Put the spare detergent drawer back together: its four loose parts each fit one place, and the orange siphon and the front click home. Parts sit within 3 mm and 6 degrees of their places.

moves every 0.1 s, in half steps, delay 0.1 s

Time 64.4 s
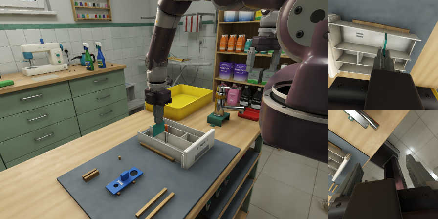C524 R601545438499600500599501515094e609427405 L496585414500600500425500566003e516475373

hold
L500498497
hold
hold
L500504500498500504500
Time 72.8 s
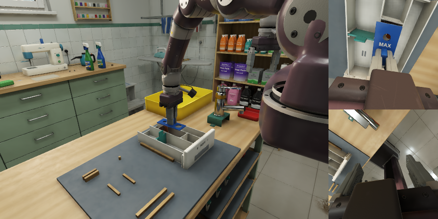C524 R601545438499600500599501515094e609427405 L509593424500600499564501577011e525484379

hold
hold
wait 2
L500498497
L499498496
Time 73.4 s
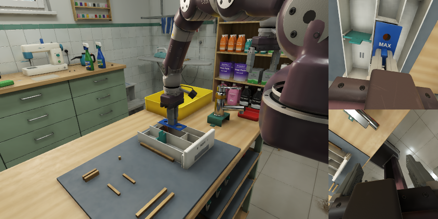C524 R600545438499600500599501515094e609427405 L509593425500600500566500575011e525486380

hold
L498498497
hold
hold
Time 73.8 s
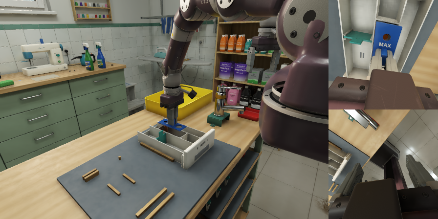C524 R600545438499600500599501515094e609427405 L509593424500600500566500575011e525485380

hold
L503508493497500507500
L504518492495502513500
L503520493496502515500
L499516496497500512500
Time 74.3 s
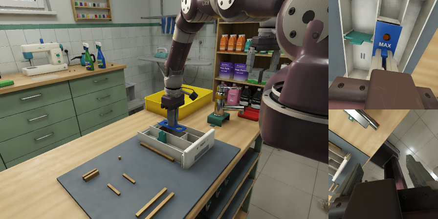C524 R600545438499600500599501515094e609427405 L509595424496600498566504575011e527487380

L500514497
L500510497
L501506494
L503502493500500500500
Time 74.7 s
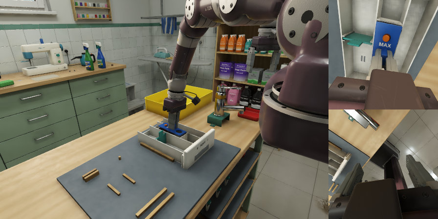C524 R600545438499600500599501515094e609427405 L509599424490599496566509575011e529490381

L502500496497500500500
L502502499495500496500
L502502499495500496500
L502502499498500497500
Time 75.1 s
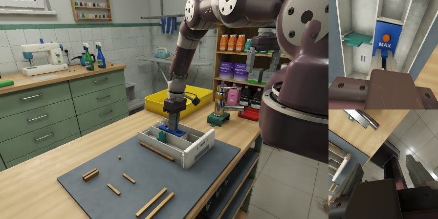C524 R600545438499600500599501515094e609427405 L509599424491599494566510575011e529492382

L503502500505500494500
L502506499512500489500
L500510500512500489500
L499512498510500490500
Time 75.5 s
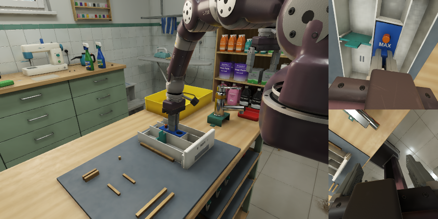C524 R600545438499600500599501515094e609427405 L509601424496600497566505575011e527492381

L499508498
hold
hold
L502500499500500500511
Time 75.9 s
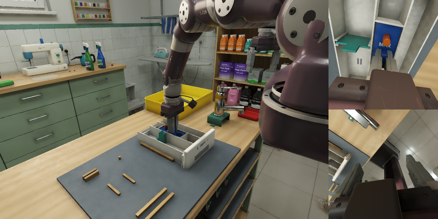C524 R600545438499600500599501515094e609427405 L509602424500600501566499575011e525492380

hold
hold
L500498497
L500490497
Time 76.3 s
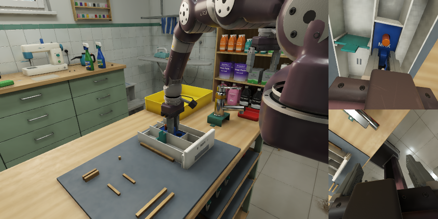C524 R601545438499600500599501515094e609427405 L509603424500600501566499575022e525493380

L499480496
L503462493
L506442491500500500503
L516428484500500500511
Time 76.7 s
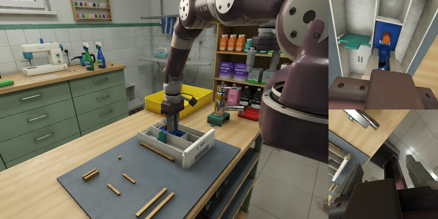C524 R600545438499600500599501515094e609427405 L509599424500600501566499575022e525489380

L529422472
L542424460499500498512
L551424451
L553426447499500498511
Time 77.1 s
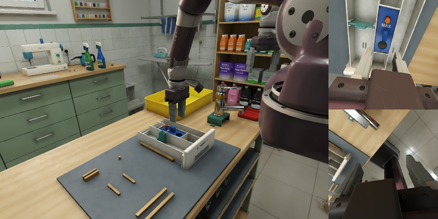C524 R600545438499600500599501515094e609427405 L515584419500600502566499575045e529472376

L551430448
L543442457497500500504
L531460468
L518476480
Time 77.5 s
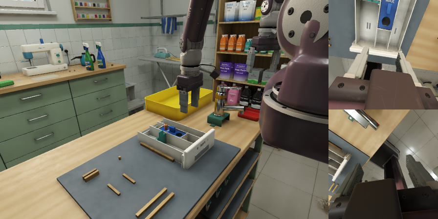C524 R601545438499600500599501515094e609427405 L525570409500600502566499575060e535455370

hold
hold
L500498497
hold
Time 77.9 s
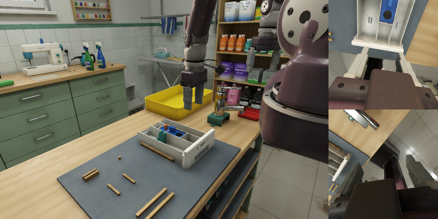C524 R600545438499600500599501515094e609427405 L527567407500600501566499575060e537453368

hold
hold
hold
hold
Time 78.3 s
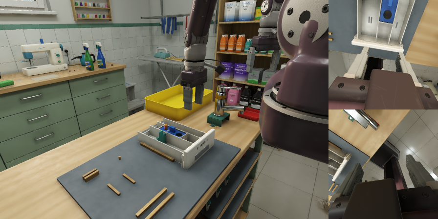C524 R600545438499600500599501515094e609427405 L527567407500600501566499575060e537452368

hold
hold
hold
hold
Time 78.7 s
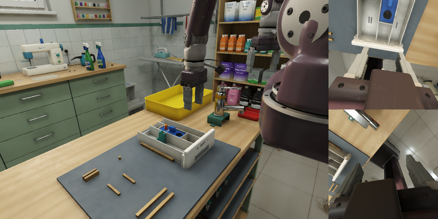C524 R600545438499600500599501515094e609427405 L527567407500600501566499575060e537453368

hold
hold
hold
hold
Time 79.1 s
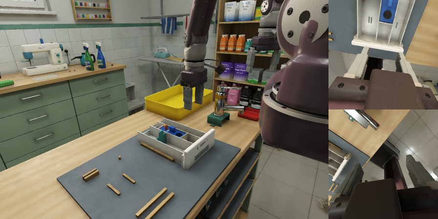C524 R600545438499600500599501515094e609427405 L527567407500600501566499575060e537453368

done
